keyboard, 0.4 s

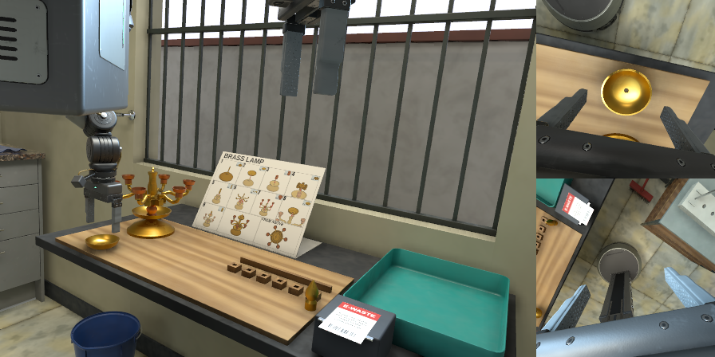R 37 -29 426, 0 100 0, 23 0 -97, 110. L -436 354 1036, 0 100 1, -83 0 55, 108. Camera 437, 1 18 98, 100 -8 0

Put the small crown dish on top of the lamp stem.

L> a1 f19 w2
